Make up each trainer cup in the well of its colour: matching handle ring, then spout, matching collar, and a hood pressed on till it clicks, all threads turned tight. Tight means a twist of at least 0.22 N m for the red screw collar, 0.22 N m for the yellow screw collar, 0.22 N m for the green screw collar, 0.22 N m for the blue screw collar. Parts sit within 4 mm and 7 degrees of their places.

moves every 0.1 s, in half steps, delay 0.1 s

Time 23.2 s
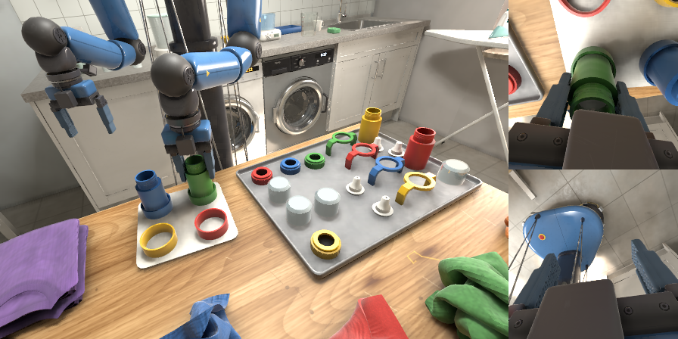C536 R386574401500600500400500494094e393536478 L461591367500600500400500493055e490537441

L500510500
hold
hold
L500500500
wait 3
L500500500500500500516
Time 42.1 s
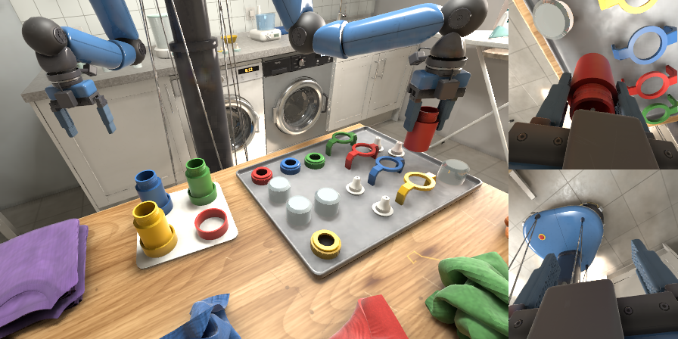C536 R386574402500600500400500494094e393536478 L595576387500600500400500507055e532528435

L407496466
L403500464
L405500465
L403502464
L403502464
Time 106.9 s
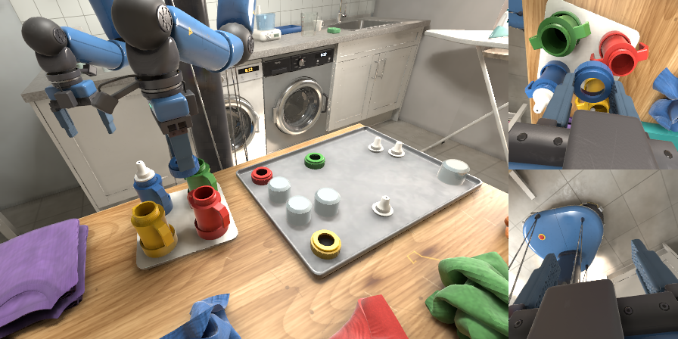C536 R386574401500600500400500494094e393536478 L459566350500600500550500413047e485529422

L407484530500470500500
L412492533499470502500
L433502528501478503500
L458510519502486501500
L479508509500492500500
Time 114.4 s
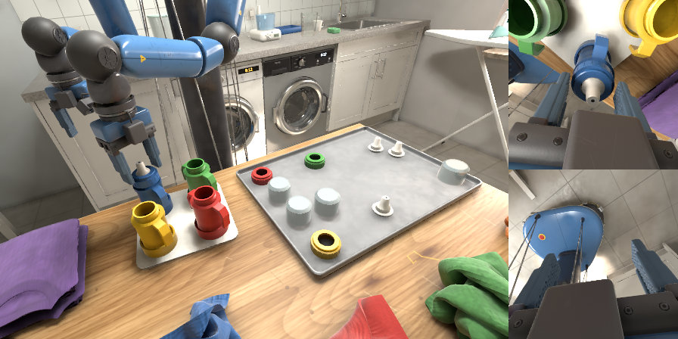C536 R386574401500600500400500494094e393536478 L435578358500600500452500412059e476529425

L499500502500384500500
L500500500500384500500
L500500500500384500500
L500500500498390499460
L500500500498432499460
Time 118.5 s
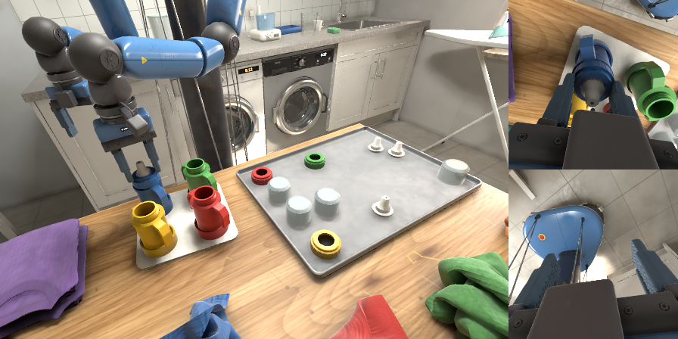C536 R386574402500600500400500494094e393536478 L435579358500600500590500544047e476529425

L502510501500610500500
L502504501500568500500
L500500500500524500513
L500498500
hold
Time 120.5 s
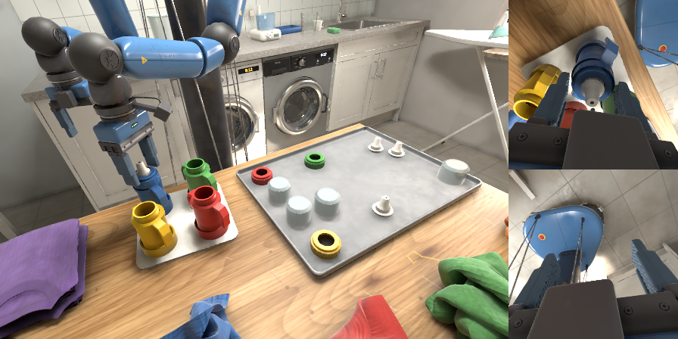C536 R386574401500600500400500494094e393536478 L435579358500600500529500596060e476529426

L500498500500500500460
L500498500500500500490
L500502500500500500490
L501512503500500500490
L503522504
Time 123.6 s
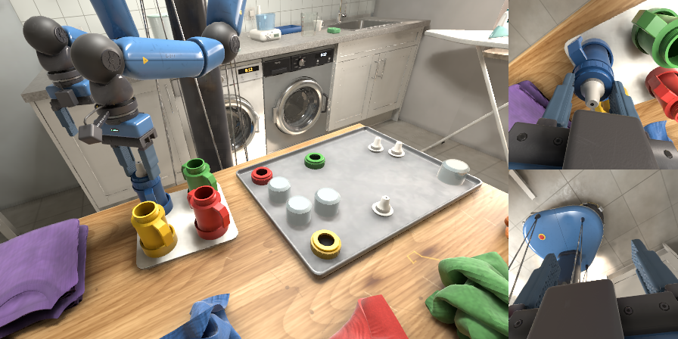C536 R386574402500600500400500494094e393536478 L435579358499600498596500472047e476529426

L504504500503502499519
L503500499503502499500
hold
L501498503
L501500503
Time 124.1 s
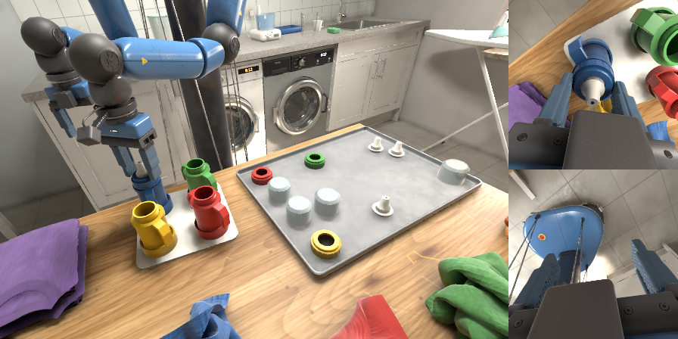C536 R386574401500600500400500494094e393536478 L435579358500600500596500471059e477529426

hold
L501498498
L503482499500498500500
L509460500500496500505
L523442503500492500500
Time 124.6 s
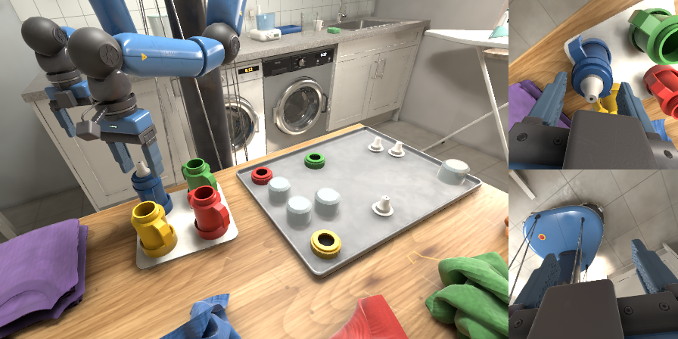C536 R386574401500600500400500494094e393536478 L436576358500600500596500472066e477529426

L537436504500486500500
L558462506501478498500
L578494507501470498500
L591520508502464501500
L597532509500462500500
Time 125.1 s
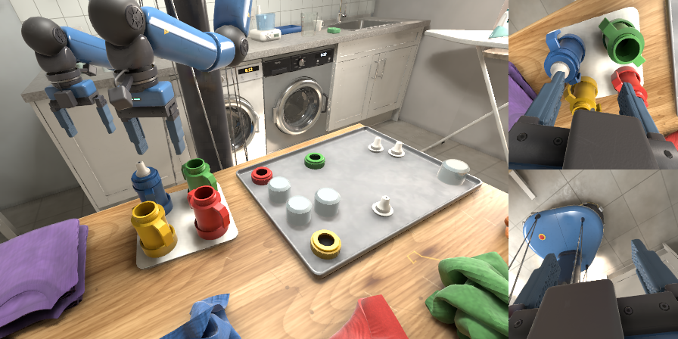C536 R386574401500600500400500494094e393536478 L451566359500600500600500492071e482531428

L599538510501462498500
L599538510501462498500
L597540509500462500500
L597542509498462499500
L596542511501462498500
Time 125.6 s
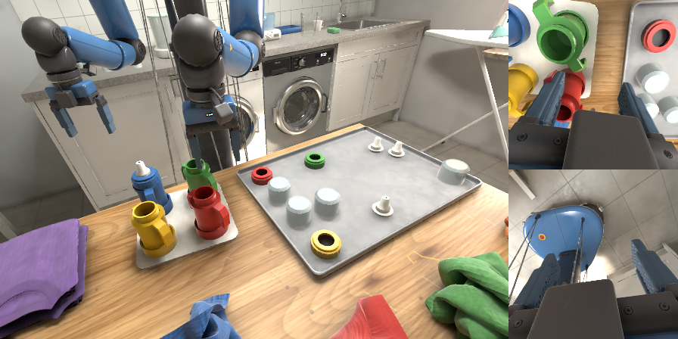C536 R386574401500600500400500494094e393536478 L478577362499600500596501529071e493536437

L595544510501462498500
L596544508498464499500
L590542509498466499500
L569534507501474498500
L547526505501482498500
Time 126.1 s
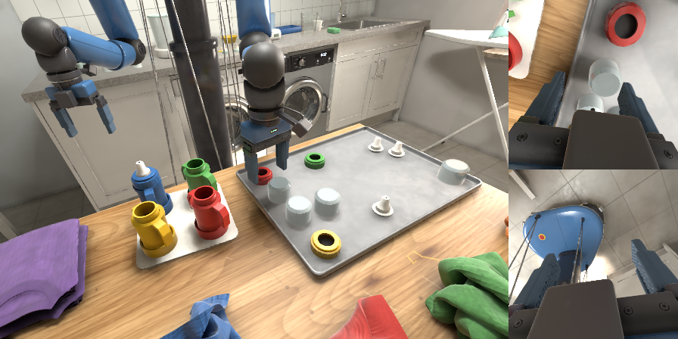C536 R386574401500600500400500494094e393536478 L504589364499600500580501560071e499537443

L524514502
hold
hold
L498500499500498500500
hold
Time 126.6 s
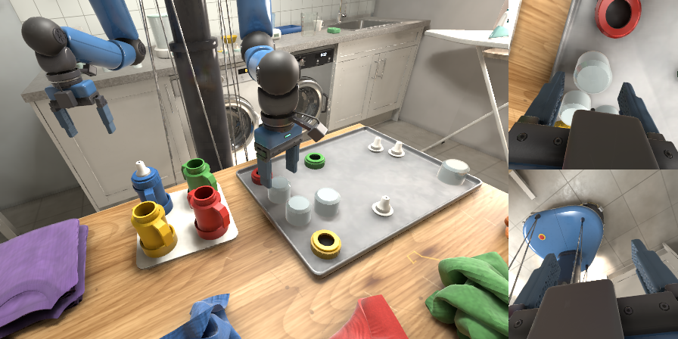C536 R386574401500600500400500494094e393536478 L508591364500600500577500564071e500538444

hold
L500508500
L499516502498502499500
L499526502
L500532500500500500500
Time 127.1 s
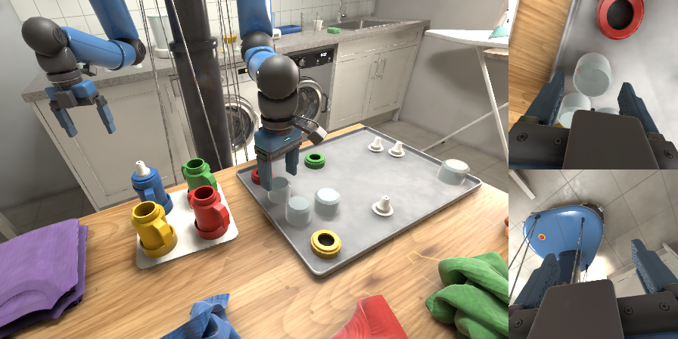C536 R386574401500600500400500494094e393536478 L508594364500600500577500564071e500538444

L500530500
L500526500
L500518500
L500508500500500500477
L500504500
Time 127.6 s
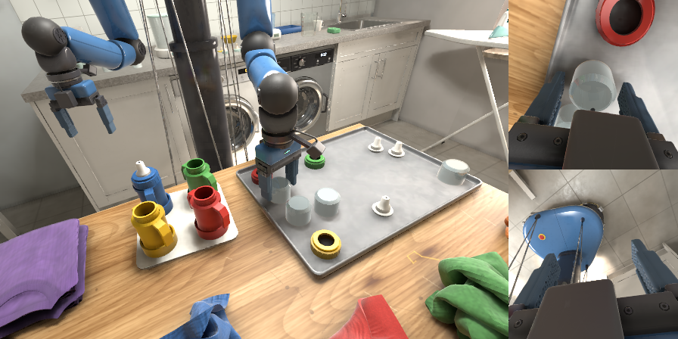C536 R386574401500600500400500494094e393536478 L508601364500600500577500564071e500538444

L500504500
hold
hold
hold
hold
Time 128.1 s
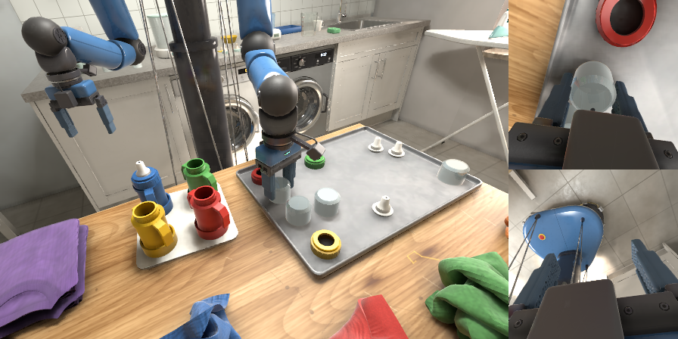C536 R386574401500600500400500494094e393536478 L508602364500600500577500564052e500538444

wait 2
L499480502
L497458501
L484446492500494500500
L466440482500486500500
L449436477500478500500
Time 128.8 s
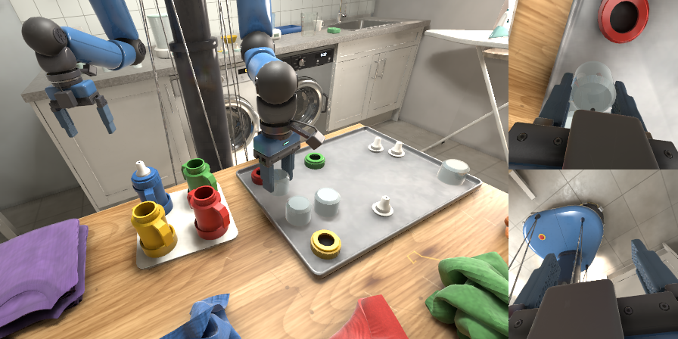C536 R386574401500600500400500494094e393536478 L507594364500600500575500566051e500537444

L434436471500472500500
L423442470502468501500
L415448473502466501500
L412452478500466500500
L410456482500466500500
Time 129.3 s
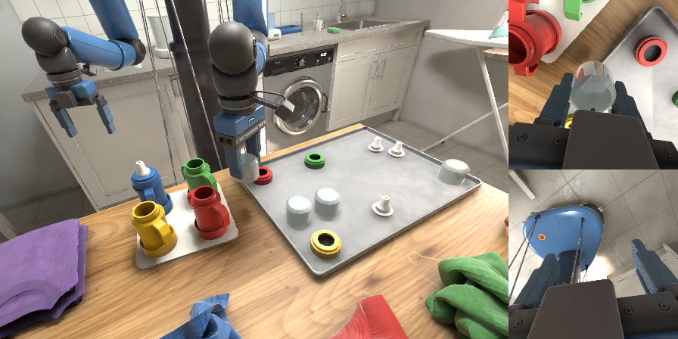C536 R386574401500600500400500494094e393536478 L488578356500600500555500584051e496535434

L409464488499466502500
L406470493499464502500
L406474498502464501500
L408476503502464501500
L408476507499464502500
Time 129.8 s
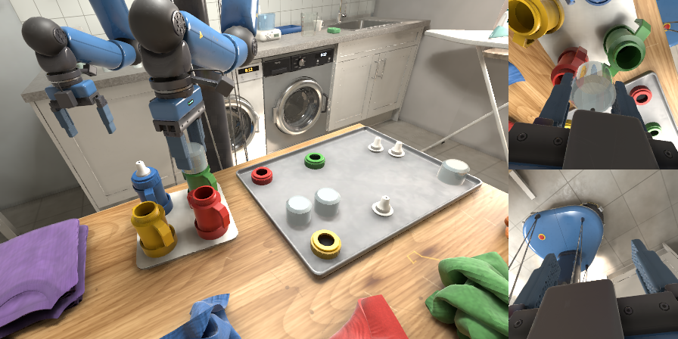C536 R386574401500600500400500494094e393536478 L462568353501600500524500597051e486531426

L408476512499466502500
L415480516500468500500
L427490518499472502500
L453512516495480504500
L480532512489490508500
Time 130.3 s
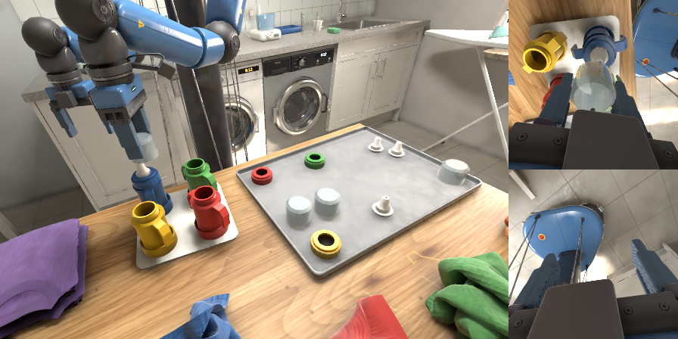C536 R386574401500600500400500494094e393536478 L438563357500600499493501600051e476528423

L498542508482496513500
L505540507478500516500
L503524506485500510500
L501508503
hold
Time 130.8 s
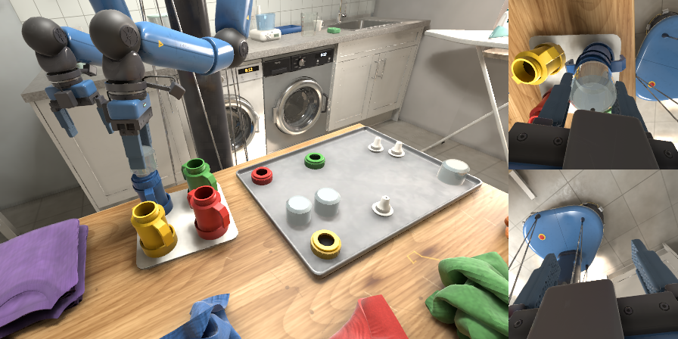C536 R386574402500600500400500494094e393536478 L436572359491599486487513598052e482533434

hold
hold
L502504501
L504508500
L500506496
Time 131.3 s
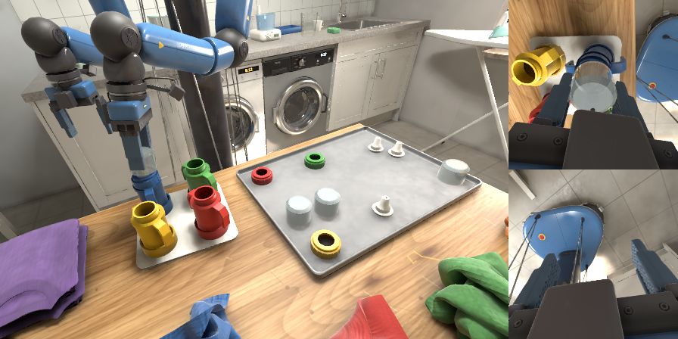C536 R385574401500600500400500494094e393536478 L436572359491599485487513598053e482533434

L495500493498500499490
L495500493
L497500496500500500500
L499502497509500496500
L499502497516500491500
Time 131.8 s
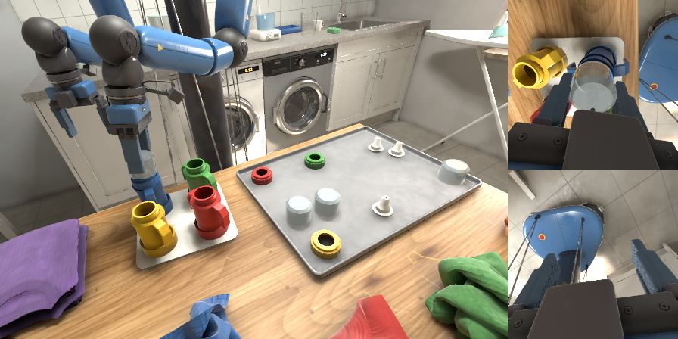C536 R386574401500600500400500494094e393536478 L435573358491598485487514598053e481533433

L499504497520500488500
L498504499517500489500
L498504499510500494500
L501504503
L503510504
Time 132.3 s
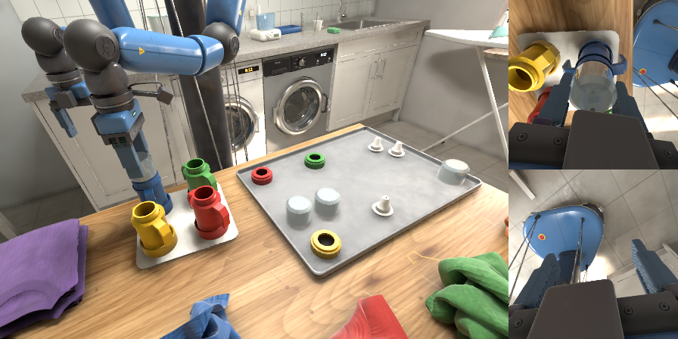C536 R386574401500600500400500494094e393536478 L435575357500600499488501599053e476529425

L503518504
L503524504
L504532505
hold
hold
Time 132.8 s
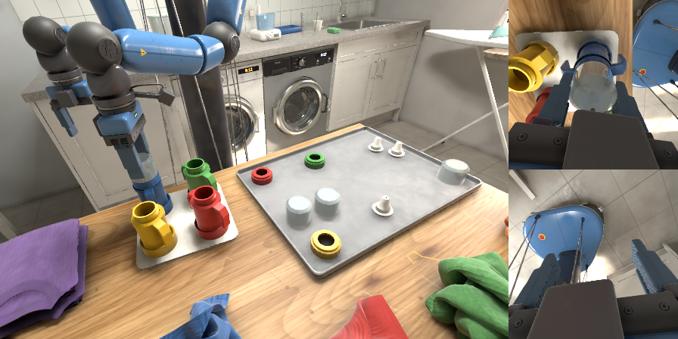C536 R386574402500600500400500494094e393536478 L435575358499600499488501599053e476529425

hold
hold
L504516502
L503502499501500498518
L501498498
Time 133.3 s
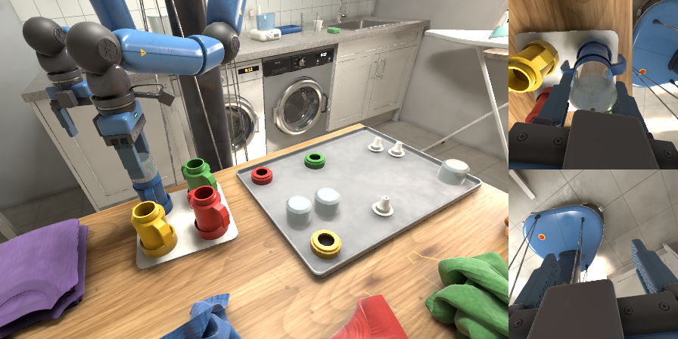C536 R386574402500600500400500494094e393536479 L435575358500600499488501599053e476529425

hold
hold
hold
hold
L500496500
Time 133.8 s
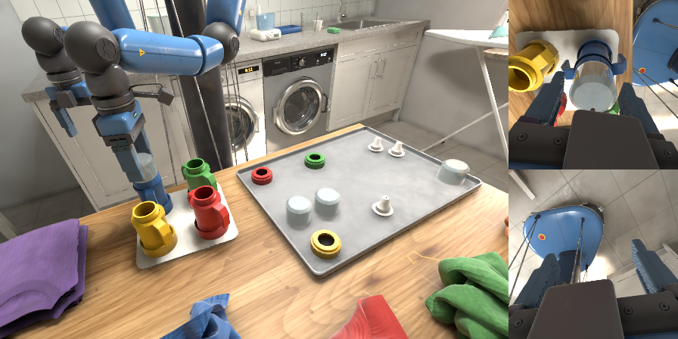C536 R386574402500600500400500494094e393536478 L435575358500600500488500599071e476529425

L500480500
L500462500
L504448500
L516446500500498500500
L542468498502490501500
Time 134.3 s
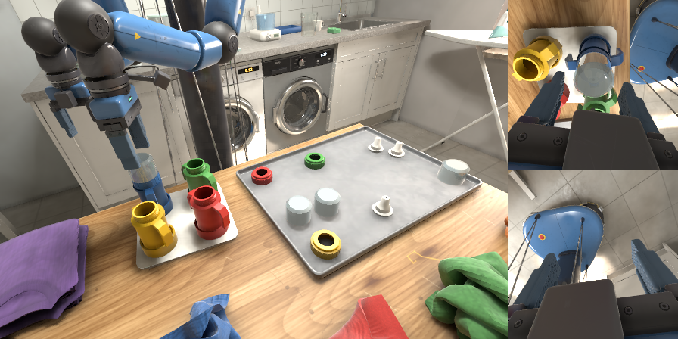C536 R386574401500600500400500494094e393536478 L436568358500600499488501599071e476528424

L569494494502484501461
L588512492500480500500
L600520492501478498500
L602522491501478498500
L601522493500478500500
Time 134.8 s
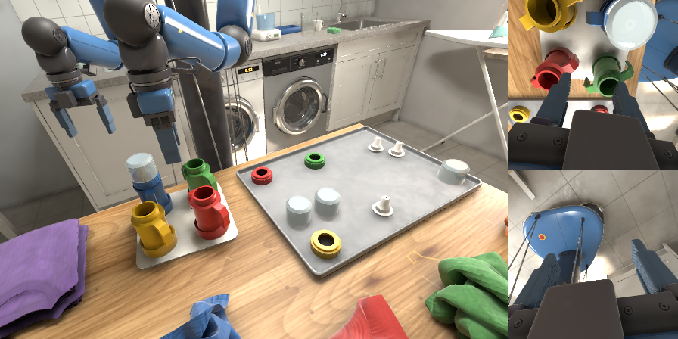C536 R386574401500600500400500494094e393536478 L458566356500600500471500596048e484531426

L601522493500478500500
L601522493499478497500
L601524493499476497500
L601522493500476500500
L602522491500478500500
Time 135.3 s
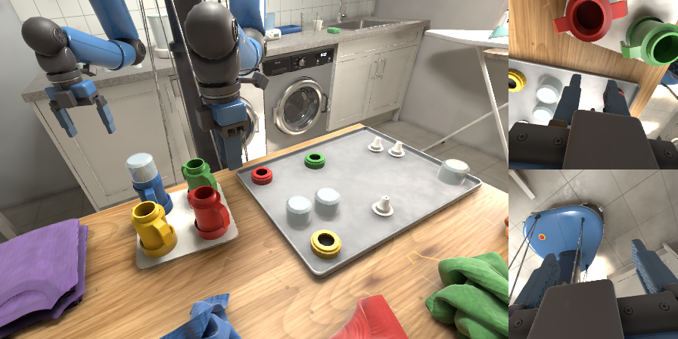C536 R386574401500600500400500494094e393536478 L486573353500600500450500587032e494534430

L602522491501478498500
L601522493499478497500
L601522493498478499500
L601522493498476499500
L600522492501478498500
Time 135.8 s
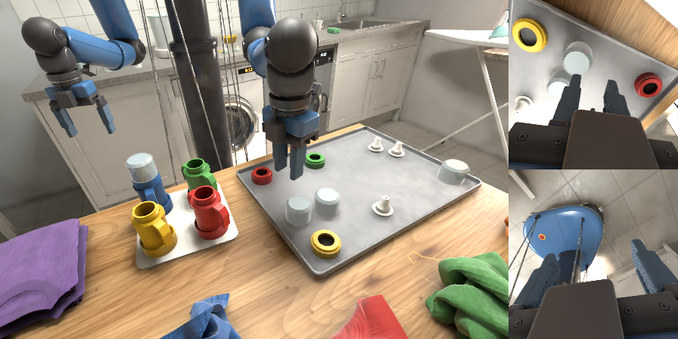C536 R386574401500600500400500494094e393536478 L512578351499600500435500576032e503533430

L600522490501478498500
L602522491498478499500
L602522491498478499500
L601522493501476498500
L600520492501476498500
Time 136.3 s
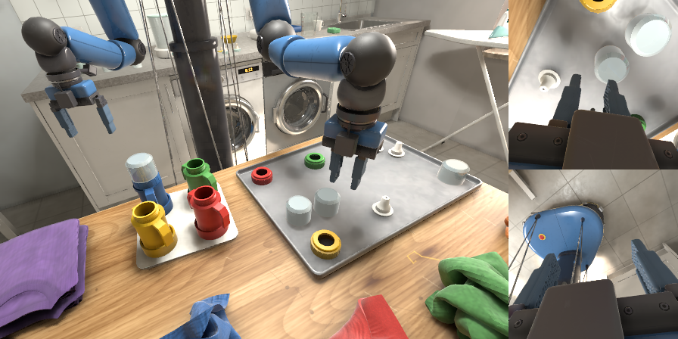C536 R386574401500600500400500494094e393536478 L543586349499600500418499558032e513530424

L593520491498480499500
L572520493498484499500
L547520498501490498500
L522510498
L505500498498498499500
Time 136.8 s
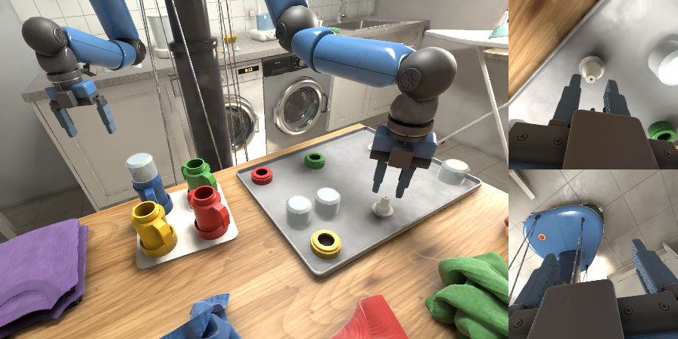C536 R386574401500600500400500494094e393536478 L563592348500600501411499545032e524523416

hold
hold
L498512499
L498522499
L498522499
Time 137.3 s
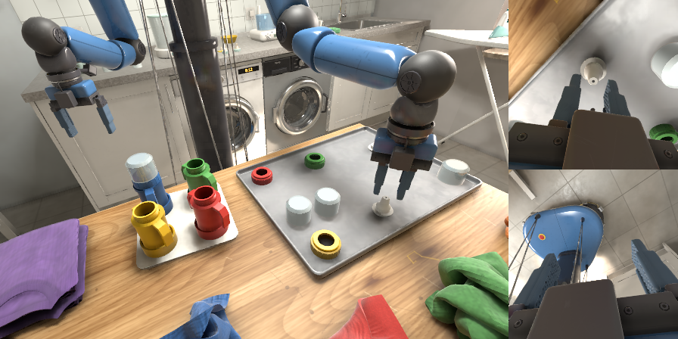C536 R386574402500600500400500494094e393536478 L563593347500600500410500544032e524523416

L500518500
L500516500
L500514500
L500510500
L500506500500500500468
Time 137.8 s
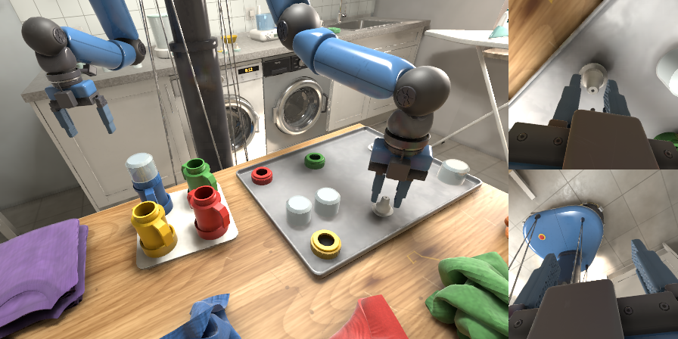C536 R386574401500600500400500494094e393536478 L563598347500600500410500544032e525522415

L500504500
hold
hold
hold
hold
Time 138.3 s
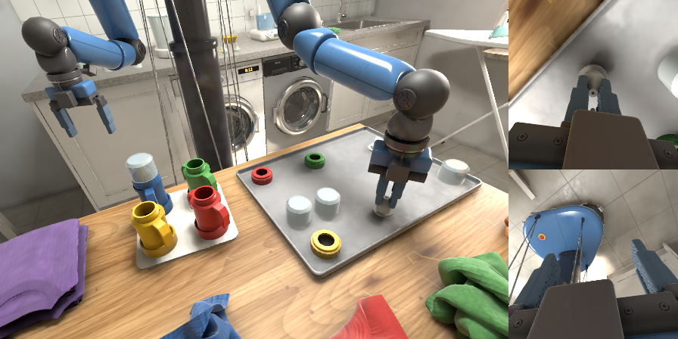C536 R386574401500600500400500494094e393536478 L563599347500600500410500544016e525522415

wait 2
L499482502
L496460500
L481438497500496500500
L463426496500490500500
L440432493500486500500
